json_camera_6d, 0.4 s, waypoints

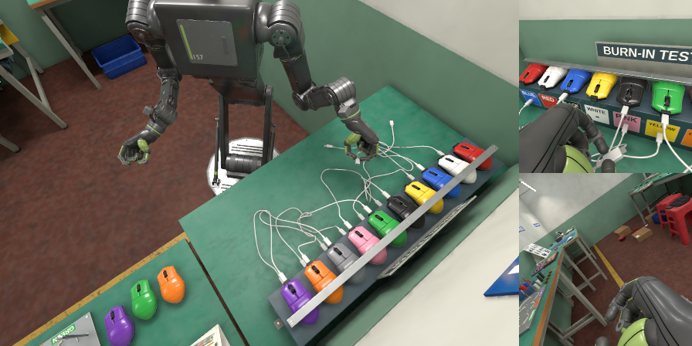R -445 -23 896, 3 99 -15, -100 4 5, 10, tips 17 29 107, 18 65 108, 6 43 74, -10 40 66, -22 39 59. L 310 -39 796, -9 85 53, -96 -21 18, 2, tips 19 -33 107, 18 -57 109, 7 -45 62, -11 -43 56, -22 -41 51. Base. Camera 855, -5 -48 -87
{"right": {"position": [-0.445, -0.023, 0.896], "rotation": [-0.056, -0.147, -0.988, -0.998, 0.036, 0.051], "gripper": 0.010, "thumb": [0.017, 0.029, 0.107], "index": [0.018, 0.065, 0.108], "middle": [0.006, 0.043, 0.074], "ring": [-0.010, 0.040, 0.066], "little": [-0.022, 0.039, 0.059]}, "left": {"position": [0.310, -0.039, 0.796], "rotation": [-0.261, 0.489, -0.832, -0.961, -0.210, 0.178], "gripper": 0.002, "thumb": [0.019, -0.033, 0.107], "index": [0.018, -0.057, 0.109], "middle": [0.007, -0.045, 0.062], "ring": [-0.011, -0.043, 0.056], "little": [-0.022, -0.041, 0.051]}, "base": [0.000, 0.000, 0.000]}

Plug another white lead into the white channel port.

{"right": {"position": [-0.447, -0.021, 0.896], "rotation": [-0.057, -0.146, -0.988, -0.998, 0.034, 0.052], "gripper": 0.010, "thumb": [0.017, 0.029, 0.106], "index": [0.018, 0.064, 0.108], "middle": [0.006, 0.043, 0.074], "ring": [-0.010, 0.040, 0.066], "little": [-0.021, 0.039, 0.059]}, "left": {"position": [0.308, -0.037, 0.795], "rotation": [-0.261, 0.488, -0.833, -0.961, -0.212, 0.177], "gripper": 0.001, "thumb": [0.019, -0.040, 0.103], "index": [0.020, -0.050, 0.105], "middle": [0.007, -0.045, 0.062], "ring": [-0.011, -0.043, 0.055], "little": [-0.021, -0.041, 0.052]}, "base": [0.000, 0.001, 0.001]}
